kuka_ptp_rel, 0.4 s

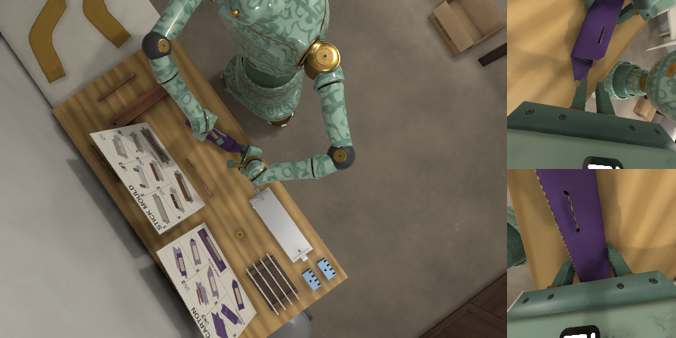R joints 115 -6 -130 82 -83 62 -37, 480 31 12, 0 -1 -100, 99 10 0, 55. L joints 103 55 -111 100 -75 73 -60, 453 199 62, -23 -53 -82, -89 -23 40, 17. Torso joints 256. Base. Camera 559 317 1528, -5 -3 -100, -62 78 1

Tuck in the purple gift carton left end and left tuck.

R: GRIP(40.0)
L: PTP_REL {A1 -0.20, A2 3.39, A3 0.86, A4 6.32, A5 -5.40, A6 -6.49, A7 -6.46}
